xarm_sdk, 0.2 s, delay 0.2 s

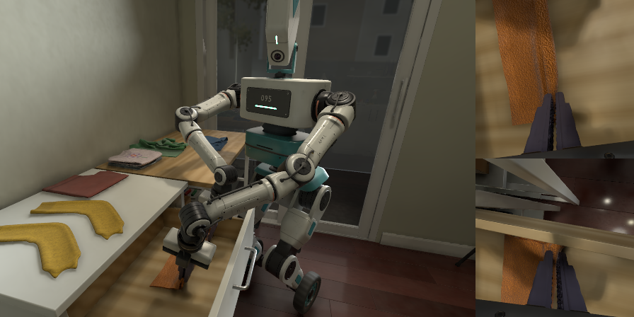R 417 -19 599, 12 -22 -97, -49 84 -25, 7. L 584 77 600, -6 -32 -95, -49 84 -25, 5. Base. Camera 870 546 1163, -68 -65 -34, -69 72 3
right.set_servo_cartesian([417.1, -18.7, 599.2, -165.5, -0.3, -149.9])
right.set_gripper_position(47)
left.set_servo_cartesian([583.6, 76.5, 599.6, -165.1, -12.0, -152.9])
left.set_gripper_position(33)
base.move(0.0, 0.0, 0.0)

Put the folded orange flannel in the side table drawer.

right.set_servo_cartesian([416.3, -16.9, 597.5, -166.4, -0.3, -149.8])
right.set_gripper_position(51)
left.set_servo_cartesian([582.6, 79.0, 598.3, -166.0, -12.0, -152.8])
left.set_gripper_position(28)
